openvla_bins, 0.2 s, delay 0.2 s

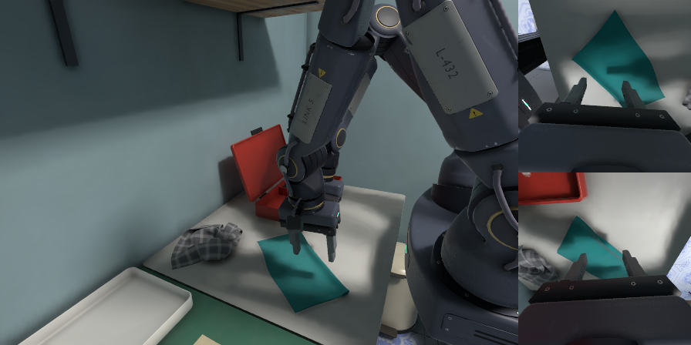R 130 130 702, -10 96 25, 88 20 -42, 66. L 116 167 605, 18 87 46, -88 -6 47, 66. Base. Camera 451, -4 -93 -36

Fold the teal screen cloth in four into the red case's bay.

127 131 121 123 154 142 153 117 127 132 136 154 136 152 128 128 128
